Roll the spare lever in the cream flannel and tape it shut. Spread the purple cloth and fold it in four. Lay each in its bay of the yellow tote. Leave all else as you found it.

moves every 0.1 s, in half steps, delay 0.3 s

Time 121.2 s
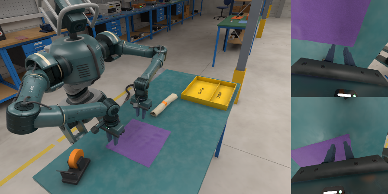C532 R459664404490599506415489551027e407585359 L490664452491599506415489551027e517595518

R599498440495496492500e551504525 L590500448495498492500e493492462
R589508446496498493500e548512527 L581508452496498493500
R574520456496498493500 L569520459496498493500
R553530467497498495503 L549532472497500495503
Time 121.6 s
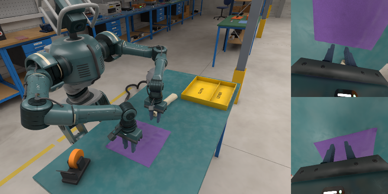C532 R481663391496600503413495549031e417585364 L510663440496600503414495550031e516594511

R530534481 L528534485498500497500
R514528491 L512526493
L502512496
hold
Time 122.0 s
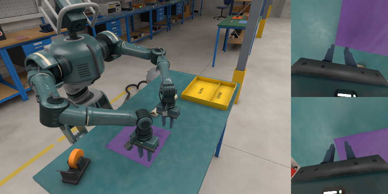C532 R495667382499600501412499548034e425589369 L523668432499600500413499549034e513596504

hold
hold
hold
hold
